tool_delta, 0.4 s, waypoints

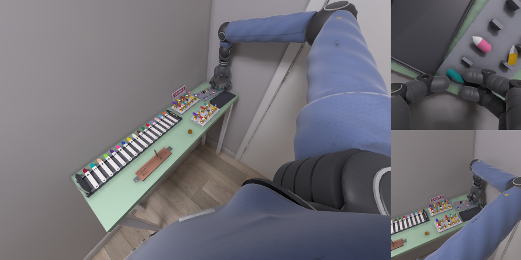R 180 558 873, 0 100 2, -95 0 30, 17, tips 0 -21 159, 15 19 160, -15 19 160. Base. Camera 572, 0 77 64, 100 0 0

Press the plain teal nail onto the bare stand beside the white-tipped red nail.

R500503500500500482488t500507500i500493500m500493500 B500500500
